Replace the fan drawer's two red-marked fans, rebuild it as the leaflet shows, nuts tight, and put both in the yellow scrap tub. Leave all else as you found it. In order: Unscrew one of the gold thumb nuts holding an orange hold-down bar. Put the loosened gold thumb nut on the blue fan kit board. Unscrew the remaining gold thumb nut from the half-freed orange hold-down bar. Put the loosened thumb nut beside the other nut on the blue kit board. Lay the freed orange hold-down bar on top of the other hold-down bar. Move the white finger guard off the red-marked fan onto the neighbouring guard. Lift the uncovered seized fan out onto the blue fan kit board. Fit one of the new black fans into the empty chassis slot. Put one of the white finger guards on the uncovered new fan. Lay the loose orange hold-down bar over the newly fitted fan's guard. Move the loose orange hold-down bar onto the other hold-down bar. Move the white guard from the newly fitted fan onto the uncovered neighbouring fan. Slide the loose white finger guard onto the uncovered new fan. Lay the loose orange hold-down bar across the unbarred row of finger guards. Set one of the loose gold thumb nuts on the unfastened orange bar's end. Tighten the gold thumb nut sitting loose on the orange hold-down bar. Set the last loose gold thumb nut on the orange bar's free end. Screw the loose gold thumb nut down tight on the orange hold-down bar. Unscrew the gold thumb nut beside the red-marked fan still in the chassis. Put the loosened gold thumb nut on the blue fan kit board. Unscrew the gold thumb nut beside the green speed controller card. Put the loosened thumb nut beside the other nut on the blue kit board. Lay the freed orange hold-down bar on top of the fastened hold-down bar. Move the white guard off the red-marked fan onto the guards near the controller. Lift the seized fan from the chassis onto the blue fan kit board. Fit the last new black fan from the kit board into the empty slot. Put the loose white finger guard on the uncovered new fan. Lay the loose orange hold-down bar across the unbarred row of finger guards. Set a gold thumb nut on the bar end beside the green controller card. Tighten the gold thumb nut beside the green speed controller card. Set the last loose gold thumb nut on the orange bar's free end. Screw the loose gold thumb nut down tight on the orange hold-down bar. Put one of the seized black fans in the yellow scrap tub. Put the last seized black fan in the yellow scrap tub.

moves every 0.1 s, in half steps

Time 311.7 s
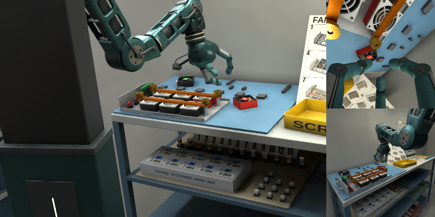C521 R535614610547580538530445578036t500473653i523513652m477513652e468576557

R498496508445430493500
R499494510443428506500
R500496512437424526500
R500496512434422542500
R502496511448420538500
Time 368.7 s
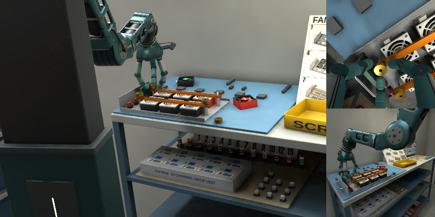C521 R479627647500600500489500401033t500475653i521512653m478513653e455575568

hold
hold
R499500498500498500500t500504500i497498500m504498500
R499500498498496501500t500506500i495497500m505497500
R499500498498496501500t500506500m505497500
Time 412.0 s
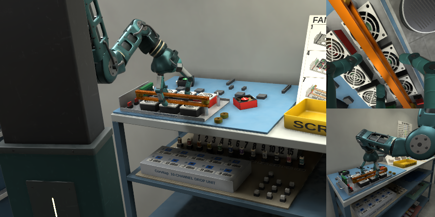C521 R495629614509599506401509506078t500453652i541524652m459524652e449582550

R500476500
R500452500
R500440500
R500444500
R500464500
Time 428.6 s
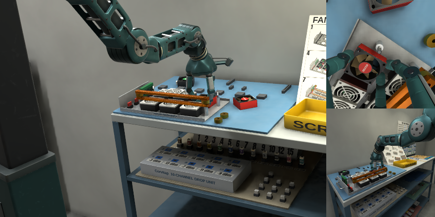C521 R521635612500600499451500413047t500438652i515509656m486508654e471569546

R500494500
R500488500
R500484500
R500484500
hold
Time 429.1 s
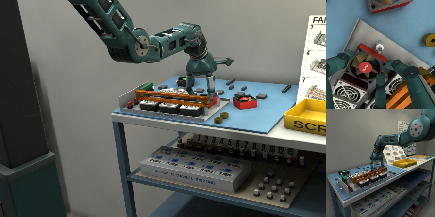C521 R521634612499600498450498413047t500438652i516509657m486508655e471569546

hold
R499482502
R501480503
hold
hold
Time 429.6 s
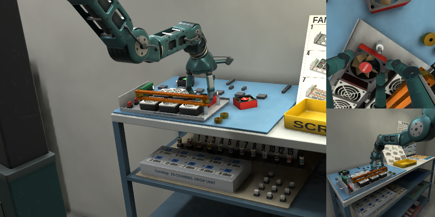C521 R520633612499600498450498413048t500438652i516509657m486508655e471568546

hold
hold
R500494500
R500500500
R500504500
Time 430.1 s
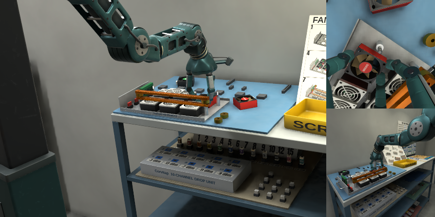C521 R521634612499600498450498413048t500438652i516509657m486508655e471568546

R500506500
Rt500508501
Rt500513501
Rt500519501
Rt500526500i487492494m506496497
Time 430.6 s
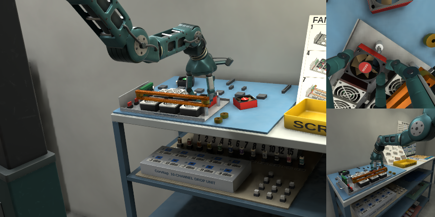C521 R521635612500600499451499413047t500437652i515509656m486508655e471568546

R500504500t500532498i487492494m506496497
Rt500537495i487492494m506496497
R500506500
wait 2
R500508500
R500510500
Rt500508500
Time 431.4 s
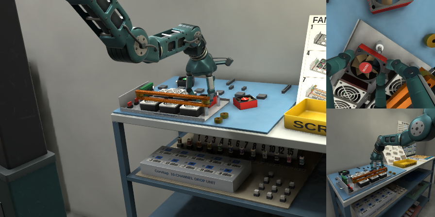C521 R521635612500600500450500413047t500439653i516509657m486508655e471568546

Rt500513499
Rt500518498
Rt500525496i488493494
Rt500511500i506504500m492505500
Rt500494502i512507501m489506500
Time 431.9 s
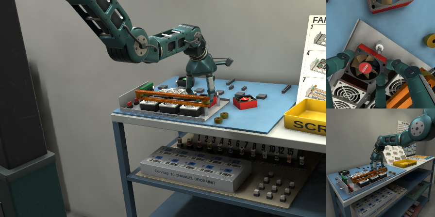C521 R521635612500600500450500413048t500438651i516509656m486508654e471568546

Ri512507500m490506499
Rt500491501i514508500m488507499
Rt500488499i506503500m491505500
Rt500487498i498499500m499500501
Ri493496500m505497503
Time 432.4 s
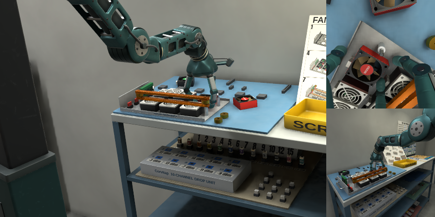C521 R521635613501600501451501413077t500421652i528516657m475514653e471568546

Rt500496499i493496500m510494502
hold
Rm510494500
Rm506496499
Rm502499498
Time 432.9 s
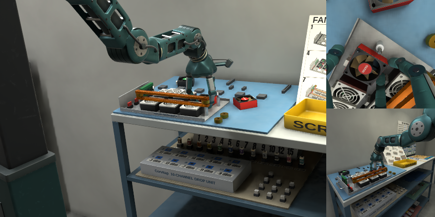C521 R520636612500600500451500413067t500419652i523513657m485509656e471569546

Rm495503498
R502496501m490506498
R500474500m490506498
R498450499m489506499
R498434499500494500500t500501500i500500499m497502500
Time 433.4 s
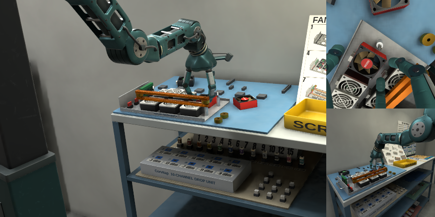C521 R521629612501600500451501413075t500419652i523513657m474515652e470569545

R499430502499484502500t500501501i501501498m502499501
R501436503501462503500t500502501i502501497m504498500
R502448505503436504500m504498500
R502468505503412506500i502501498
R502482505506398506500
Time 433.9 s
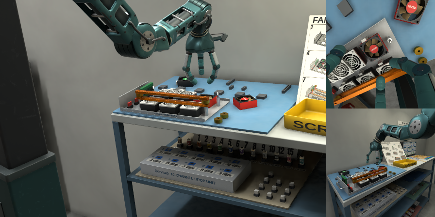C521 R520616613497600501502501400072t500421653i524514653m478513653e476566547

R502492505507392504500
R501498507509396505500
R501498507509414505500
R502498505508434502500
R503500504506444501500
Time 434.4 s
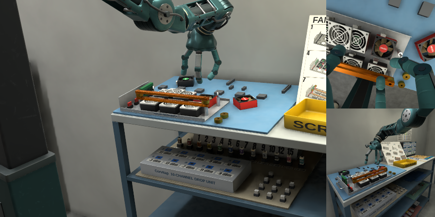C521 R520615615493600504569508428072t500421653i525514653m478513653e489551554

R501500503505442498500
R499500502513424489500
R496500503521404478500
R495500504523394474500
R495500504522392473500
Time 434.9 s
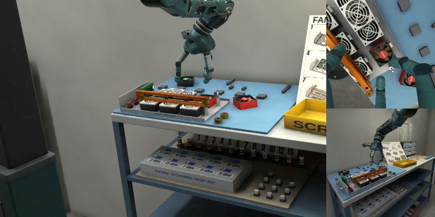C521 R520615616501599516600499504072t500421653i525514653m478513653e494538562

R497500505517390473500
R498502504514392474500
R499498506511392476500
R497500505507392479500
R500498509506392481500
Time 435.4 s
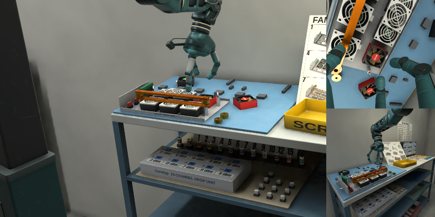C521 R520615618499596528550476583072t500421653i525514653m478513653e490536567

R499500506502394483500
R499500506500394487500
R501500507501394489500
R502500508502394492500
R501502507502394496500
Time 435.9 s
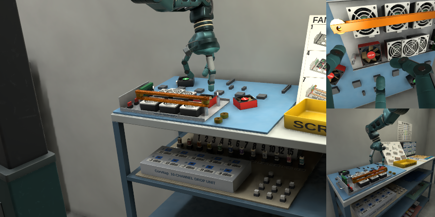C521 R520615619483596522458473587072t500421653i525514653m478513653e486535570

R500500509505394498500
R501500507509396500500
R500502504515408497500
R503498504521420495500
R499502502526422494500
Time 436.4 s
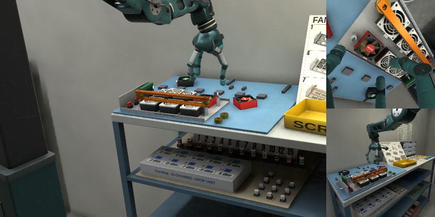C521 R520615621471595513408469522072t500421653i525514653m478513653e482547565

R500502504532414492500
R498512504532410492500
R501532503529424493500
R501550503522446494500
R500558500511470497500
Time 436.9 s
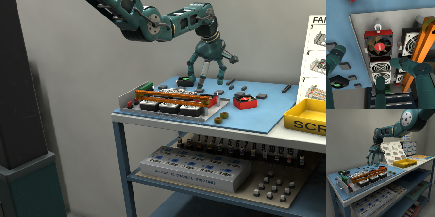C521 R520623622468593516413477456072t500421653i525514653m478513653e480557555

R500550500
R500528500502498501500
hold
hold
Rt500504500i505503499m495503499
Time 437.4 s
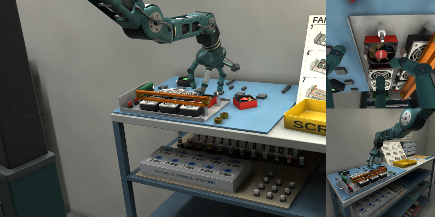C521 R520628622467593516414477454072t500421653i525514653m478513653e481556556

Rt500524502i515509500m486508500
Rt500525501i515509500m486508500
Rt500523499i512507500m485509500
Rt500512498
hold
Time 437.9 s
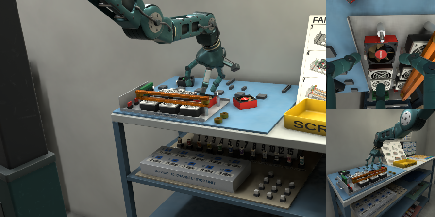C521 R519628622467593516414477454078t500451653i541524652m460523653e481556556

hold
hold
hold
R500514500
R500526500
R500532500501500498500
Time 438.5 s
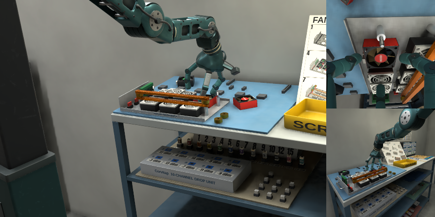C521 R519630622467593515414477454079t500452652i541524652m459524653e482555556

R502528501
R500518500
hold
Rt500498501i502501501
Rt500497501i503502501
Rt500509501i493496501
Rt500522501i486492501
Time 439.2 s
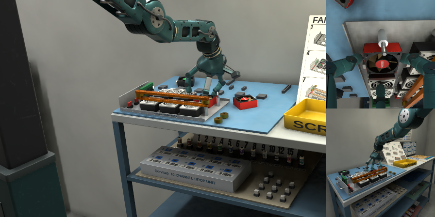C521 R520634622468593516414478453077t500454653i540523653m459524653e483554557

Rt500523500i486492501
Rt500525497i485491499
Rt500527494i482489497
hold
Ri480489496
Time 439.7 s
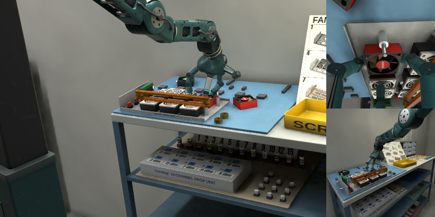C521 R520634622468593516414478454069t500464656i539523656m459524653e483554557

hold
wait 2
R497500501494498494500
R496498503491498488500
R496496503490498485500
R496494503492498486500
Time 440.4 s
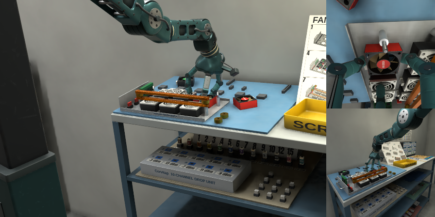C521 R520634622473595512412481456070t500465656i540523656m458524652e481554559

R496492503492496486500
R496494500491496488500m500500501
R497496501493498492500t500523493i478487495
R498498499
Rm499501502
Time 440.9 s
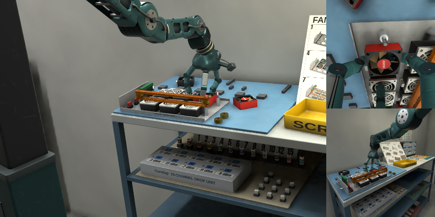C521 R520633623481598507411486456069t500465656i540523656m459524652e478555560

hold
R498500499500498500500
R500504496506498510500
R503508495513498518500
R502506496510498515500m500500499
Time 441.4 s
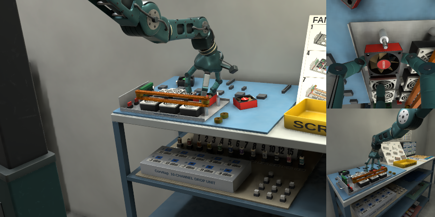C521 R520633622476596511412483455070t500465656i540523656m457525654e481554558

hold
hold
Rt500502498i496498496
Rt500476498i509505496
Ri509505495
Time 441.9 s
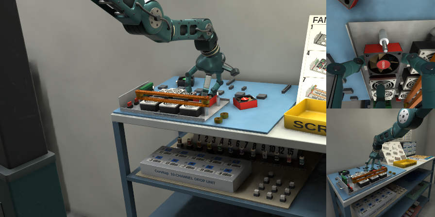C521 R520634622471595513413480455074t500461656i541524654m458524653e482554558

Rt500475497i509505495
Rt500474495i500500497
Rt500471495i498499500
Rt500469495i497498503
hold
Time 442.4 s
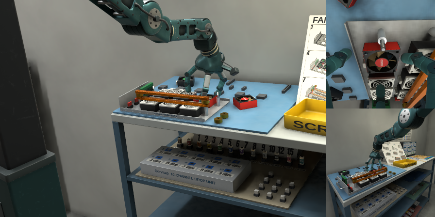C521 R520633622471595513413480454098t500427650i543525651m458524653e481554558

Ri498499502
hold
hold
Ri499499500
hold
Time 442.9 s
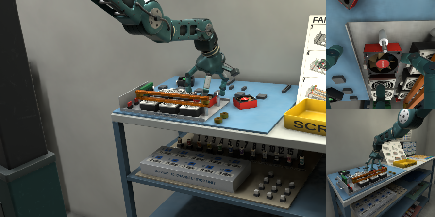C521 R520633622471595513413480454102t500419648i542524653m458524653e482554558

R502490501
R500466500500498500500
R494458490498486487500i500500499
R483470473493466467500
R474492461488456455500
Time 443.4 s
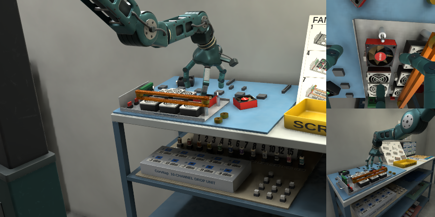C521 R519627620481598509417489445102t500418648i541524652m458524653e475562553

R475508466489460462500
R485518478489470474500
R496516491493484487500
Ri500500501
hold
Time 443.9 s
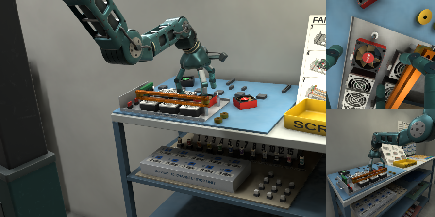C521 R516629614500600500430500428102t500418648i542524652m458524653e467569547

hold
Rt500495500i487492500m514492500
Rt500504503i488493503
Rt500508504i488493502
Rt500510503i487493500m505497499
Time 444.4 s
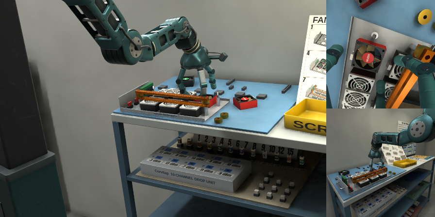C521 R516629614500600500430500428087t500418650i532519654m469518653e467569547

Rt500506502i485491498
Ri486492498
hold
Ri495497499
hold
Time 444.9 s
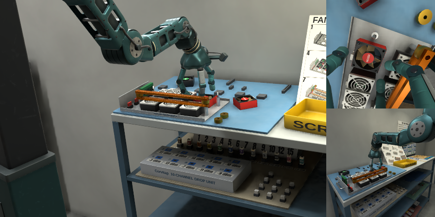C521 R517629614500600500430500428066t500427653i515509653m472516652e467569547

hold
R500512500
R499522497
R499528497
R500524500
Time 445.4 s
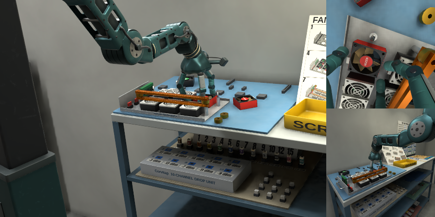C521 R516634614500600500430500428065t500427653i514508653m472516652e467569547

R500514500
hold
R498504499
Ri501501500
Ri502501500
Rt500511500m510494500
Rt500516500i491495498m510495502
Ri488493498m510494502
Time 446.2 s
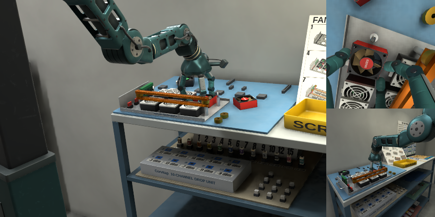C521 R517635614500600500430500428055t500434653i512507652m477513653e467569548

Rt500514499m510494501
Rt500521499m510494501
Rt500528497m510494500
R498502499t500534496m512493498
Rt500539495i491495495m512493497
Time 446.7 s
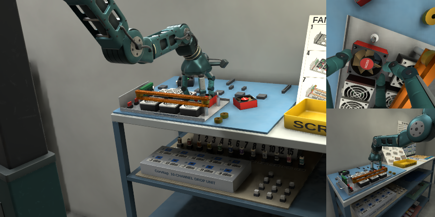C521 R517635614500600500430500428048t500436651i510506654m481511658e467569548

Rt500539494
hold
hold
R498498499497502501500
R500492500494502503500
R500488500
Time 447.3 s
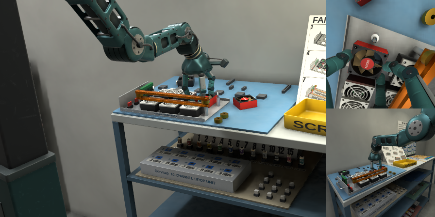C521 R517634614499600498431498428048t500436651i510506654m481511659e468568549

R498484499
hold
hold
hold
hold
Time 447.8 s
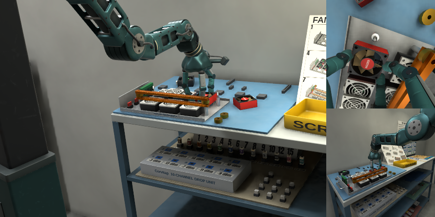C521 R517633615498600497431496428048t500437651i510506654m481511659e468568549

R501486498501500503500
R501474498500500504500
R500466500
R500468500
R500480500t500507502
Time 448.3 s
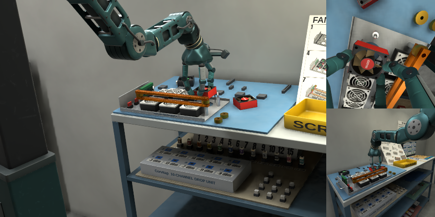C521 R517627615496600497431495428048t500437651i510506654m481511659e469567550

Rt500512503
Rt500518503
Rt500527501i493495496m508495497
R501494498t500533498i493495496m507495497
R505476496500504500500t500539494i493495496m507495497
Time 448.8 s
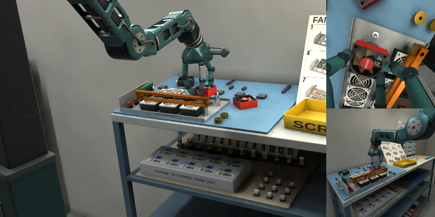C521 R517625614496600496430495428047t500436653i510506654m483510659e469567549

R513458489500510500500
R534456475500524500500
R553468461502536501500t500510499
R570482447502548501500t500515499
R579492438502556501500t500521498
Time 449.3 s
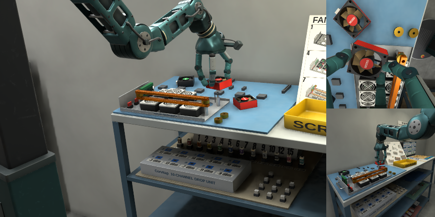C521 R529617605495600499412495452047t500435652i509505654m483510658e473566548

R586498435502560501500t500528497m507496497
R585504437502558501500t500534496
R570518447502550501500t500538495
R552534460502538501500
R529548477500522500500
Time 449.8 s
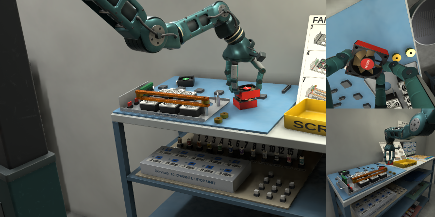C521 R547622591493600504400493494047t500437651i510506654m482510658e483562545

R513556489
R501558498
R500550500
R499538502
R500526500
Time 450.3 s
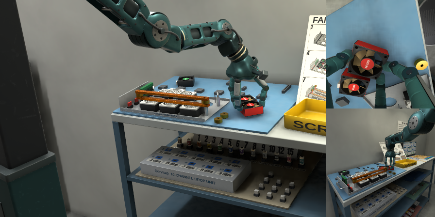C521 R548635591494600503400494496047t500437651i510506654m482510658e485560546

R500514500
hold
hold
hold
Rt500487500i509505500m487507500
Ri510506499m490506499
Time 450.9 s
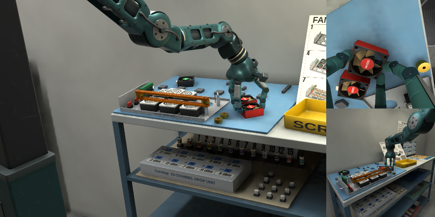C521 R548636591494600504400494496049t500436651i511506654m482511658e486560547

Rt500486499m490506499
Rt500488499i507504500m490506498
Rt500493500i501500500m493504497
Rt500495501i498499500m496502497
Rt500499501m499500497
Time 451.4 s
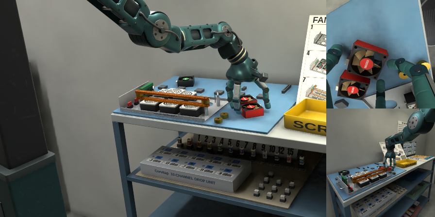C521 R548636591494600504400494496078t500418651i519511653m468518655e486560547

Rt500501501
hold
Rm500500499
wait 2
R500476500
R500450500500502500500
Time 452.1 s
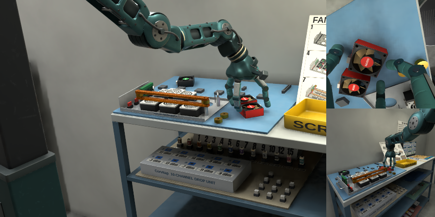C521 R548633591494600504400494496076t500418652i518510653m469518652e485560546

R500434500
R500432500
R500436500
R500446500
R500468500
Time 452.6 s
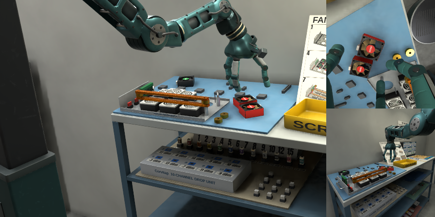C521 R548618591494600504400494497076t500418652i518510653m469518652e484562545

hold
hold
hold
B500500504
B500500515
B501500531
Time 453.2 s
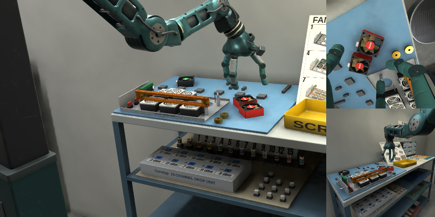C521 R546617594494600504400494494076t500418652i518510653m469518652e483562546

R498500503 B501500547
R497500505500498500500 B501500560
B501500568
B501500572
B501500571
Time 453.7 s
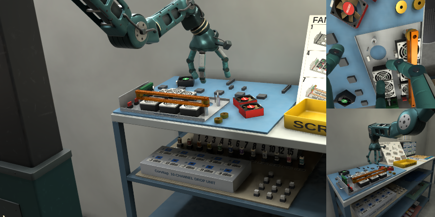C521 R523617617493600502404494473076t500418652i518510653m469518652e471562558

R499500499 B501500566
B501500557
B500500544
R502498499 B500500528
R503498498 B501500512
